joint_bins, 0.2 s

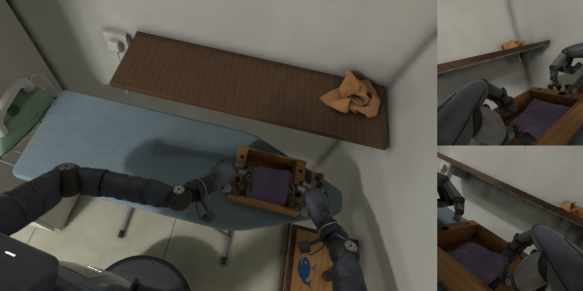R joints -68 78 42 96 -5 28 90, 464 -474 976, 41 39 -82, 83 21 51, 19, tips 15 29 124, 24 63 125, 6 64 125, -10 40 66, -21 40 59. L joints 52 -7 -87 84 -15 -45 95, 471 -311 976, 26 -63 -73, -76 33 -56, 19, tips 15 -30 124, 24 -64 125, 6 -64 126, -10 -40 66, -21 -39 59. Torso joints 748. Base. Camera 120 -253 1833, 47 5 -88, 22 -97 7

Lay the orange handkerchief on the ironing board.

128 122 136 129 107 132 149 51 128 128 128 128 128 128 128 128 128 128 128 128 128 128 128 130 131 129 137 134 122 124 49 128 128 128 128 128 128 128 128 128 128 128 128 128 128 128 128 128 128 128
